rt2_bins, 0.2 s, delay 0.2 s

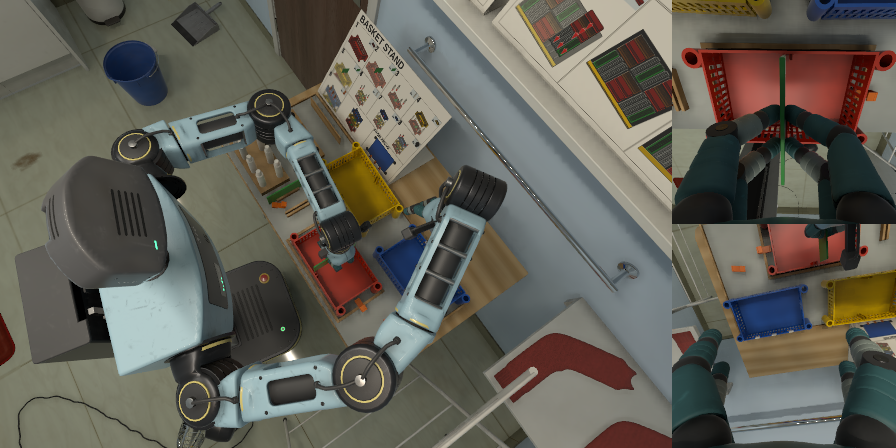R 555 -130 364, 0 0 -100, 0 100 0, 112, tips 19 -66 131, 19 66 131, -19 66 131, -19 -66 131. L 387 -50 146, 0 1 -100, 18 -98 -1, 0, tips 19 6 130, 19 -8 131, -19 -8 131, -19 6 131. Base. Camera 271 -231 1066, 16 27 -95, 92 -39 4

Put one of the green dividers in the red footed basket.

0 128 128 128 128 128 128 0 128 128 128 128 128 128 128 128 128 128 128 128 128 128 128 128 128 128 255 128 128 128 128 128 128 128 128 128 128 128 128 128 128 128
